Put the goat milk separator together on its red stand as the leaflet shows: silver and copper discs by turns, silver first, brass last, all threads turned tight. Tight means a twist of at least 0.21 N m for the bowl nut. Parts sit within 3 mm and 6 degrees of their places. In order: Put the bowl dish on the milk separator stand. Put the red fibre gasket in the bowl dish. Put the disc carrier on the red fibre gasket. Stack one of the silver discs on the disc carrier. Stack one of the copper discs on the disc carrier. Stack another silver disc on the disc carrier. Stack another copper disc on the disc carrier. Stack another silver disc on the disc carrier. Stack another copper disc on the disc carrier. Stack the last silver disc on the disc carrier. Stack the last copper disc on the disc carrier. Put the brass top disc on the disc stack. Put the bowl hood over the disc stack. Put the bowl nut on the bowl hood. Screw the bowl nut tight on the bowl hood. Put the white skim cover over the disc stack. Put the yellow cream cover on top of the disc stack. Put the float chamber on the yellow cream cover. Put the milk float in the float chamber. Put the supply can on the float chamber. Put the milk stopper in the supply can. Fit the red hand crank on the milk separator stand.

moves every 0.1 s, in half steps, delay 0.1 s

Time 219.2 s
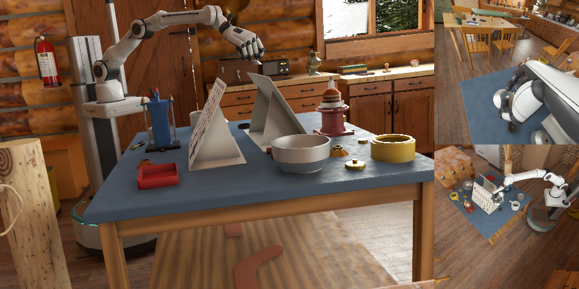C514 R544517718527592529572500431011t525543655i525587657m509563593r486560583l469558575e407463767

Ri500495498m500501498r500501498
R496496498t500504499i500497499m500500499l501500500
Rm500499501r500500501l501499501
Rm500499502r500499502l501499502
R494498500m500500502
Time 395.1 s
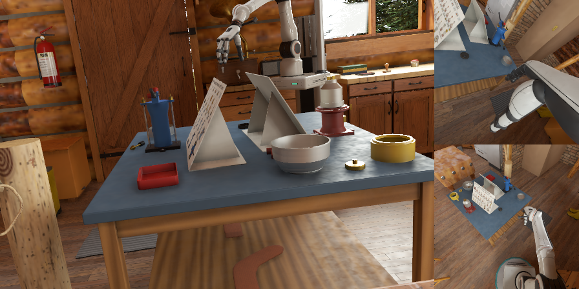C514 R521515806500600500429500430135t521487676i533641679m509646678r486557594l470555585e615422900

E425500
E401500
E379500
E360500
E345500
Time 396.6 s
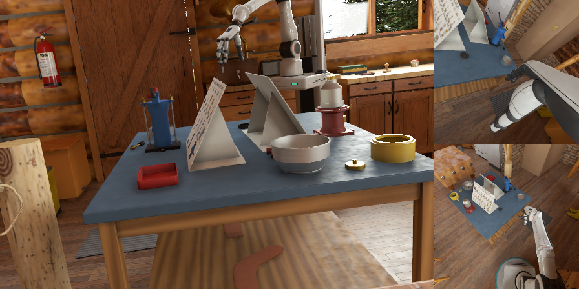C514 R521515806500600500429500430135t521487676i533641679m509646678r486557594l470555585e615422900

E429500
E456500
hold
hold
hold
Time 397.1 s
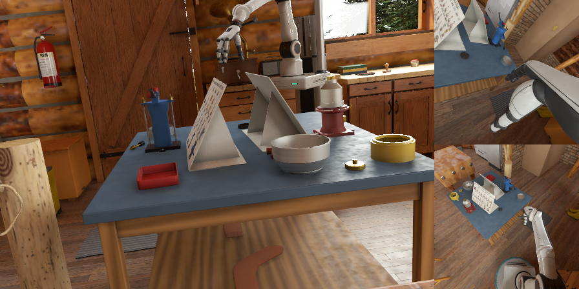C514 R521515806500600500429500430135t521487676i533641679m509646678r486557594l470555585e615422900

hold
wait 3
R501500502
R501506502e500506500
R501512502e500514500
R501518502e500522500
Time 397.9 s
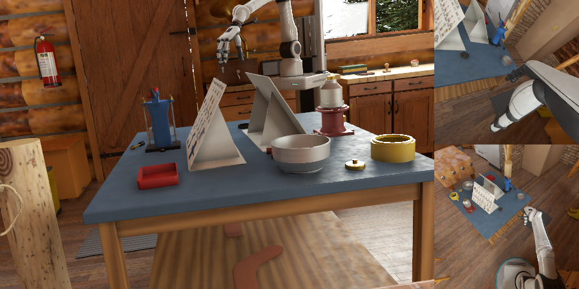C514 R521517806500600500429500430135t521487676i533641679m509646678r486557594l470555585e615423900

R500524503e500526500
R500530503e500532500
R501536502e500538500
R501542502e500542500
R501548502e499542498
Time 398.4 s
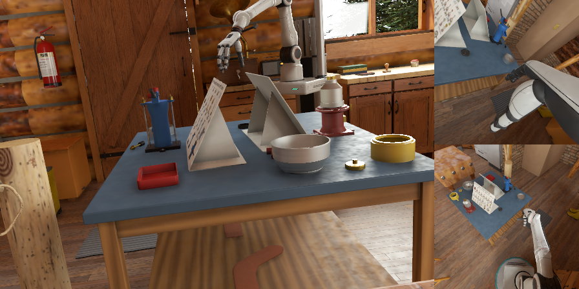C514 R521525806500600500429500430135t521487676i533641679m509646678r486557594l470555585e615430900

R500546503e499540498
R501542502e499540498
R500536500e500540500
R500540500e500542500
R500540503e500542500
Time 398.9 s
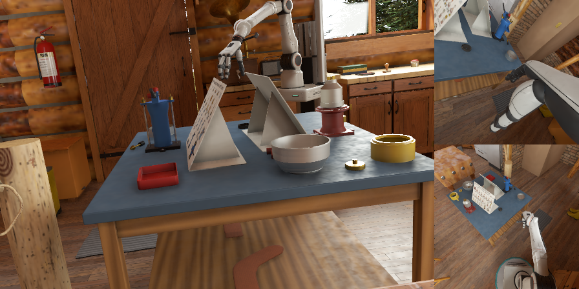C514 R521539806500600500429500430135t521487676i533641679m509646678r486557594l470555585e614444899

R500540503e500540500
R501536502e500540500
R501538502e500540500
R501538502e500540500
R501538502e500540500
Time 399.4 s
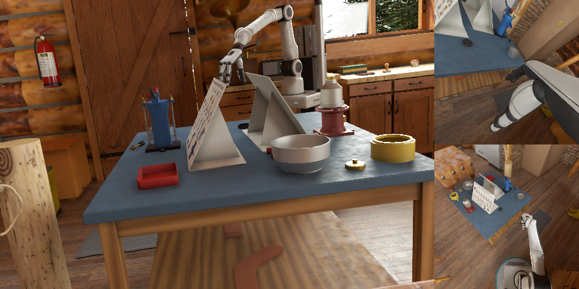C514 R521550806500600500429500430135t521487676i533641679m509646678r486557594l470555585e614455899

R501536502e500540500
R500538503e500540500
R500540503e500542500
R500538500e500542500
R500540500e500542500
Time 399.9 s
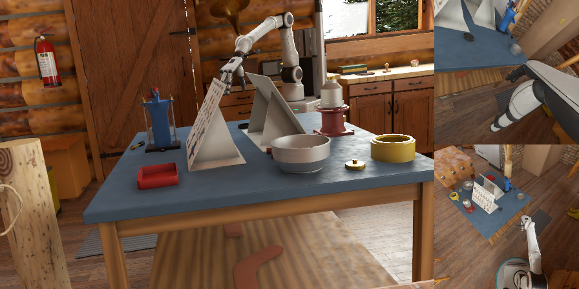C514 R521561806500600500429500430135t521487676i533641679m509646678r486557594l470555585e614466900

R501540502e500540500
R501540502e500540500
R501536502e500540500
R500536503e500540500
R500536503e500540500
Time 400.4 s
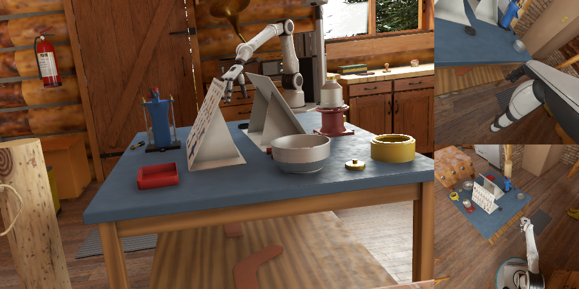C514 R521572806500600500429500430135t521487676i533641679m509646678r486557594l470555585e614477900

R501542502e500542500
R501540502e500542500
R500540500e499542498
R500538500e500542500
R501540502e500542500
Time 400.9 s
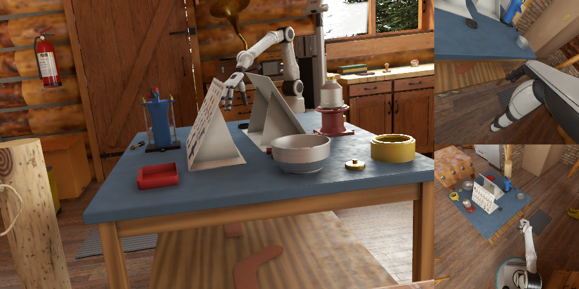C514 R521582806500600500429500430135t521487676i533641679m509646678r486557594l470555585e614486900

R501540502e500542500
R500540503e500540500
R500538503e500540500
R501540502e500540500
R500538500e500540500
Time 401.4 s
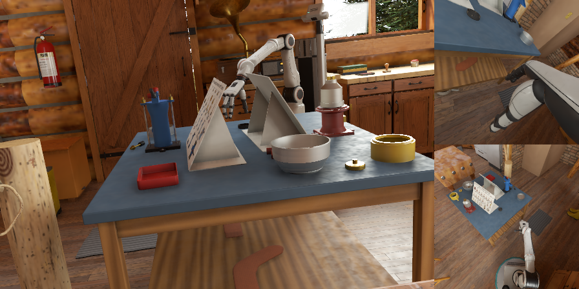C514 R521594806500600500429500430135t521487676i533641679m509646678r486557594l470555585e614498900

R500538500e500540500
R501538502e500542500
R501542502e500542500
R500538500e500540500
R501540502e500540500
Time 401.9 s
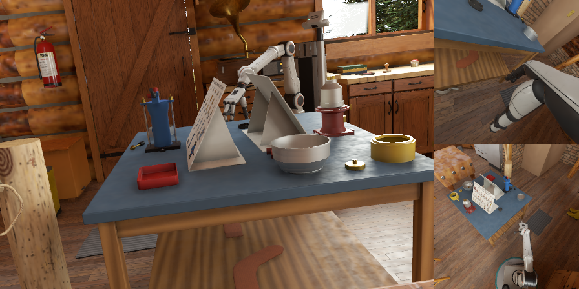C514 R521605806500600500429500430135t521487676i533641679m509646678r486557594l470555585e614509900

R501536502e500540500
R500530503e501540502
R498524501e501538502
R500518500e501528502
R501514502e500516500
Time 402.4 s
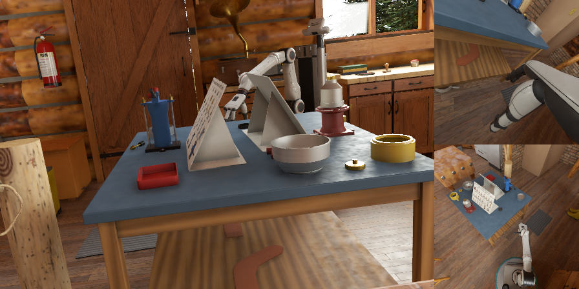C514 R521614806500600500429500430135t521487676i533641679m509646678r486557594l470555585e615520900

hold
hold
hold
B505499497
B516497490
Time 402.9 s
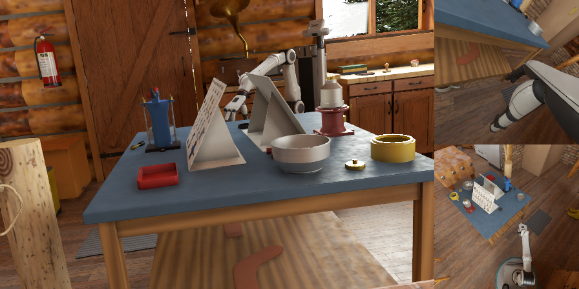C514 R520615806500600500428500430135t521487676i533641679m509646678r486557594l470555585e614522900

B531494481
B543492473
B551490468
B554489465
B553489466
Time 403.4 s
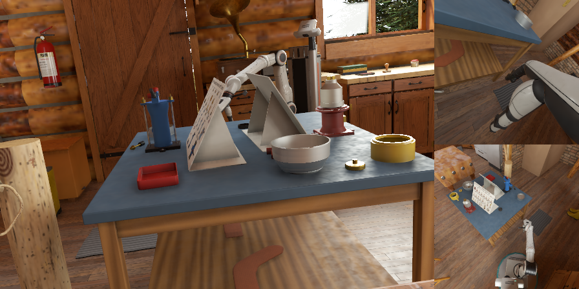C514 R489615806500600500422500438135t521487676i533641679m509646678r486557594l470555585e592522889

B546490471
B535493478
B521496486
hold
R502498501
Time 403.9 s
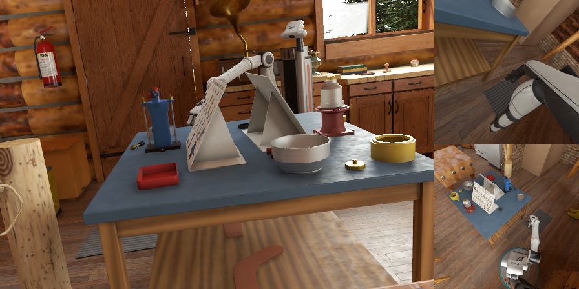C514 R467615807501600500417500444135t521487676i533641679m509647678r486557594l470555585e576522883

hold
hold
hold
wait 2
R502506501e500508500
R502522501e500522500
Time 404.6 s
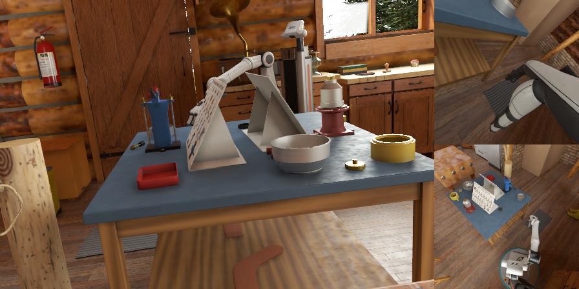C514 R467615808500600500417500444135t521487676i533641679m509647678r486557594l470555585e576522883

R502538501e498536499
R500548500e498542499
R500548500e498544499
R500544500e500542500
R500536503e502540501
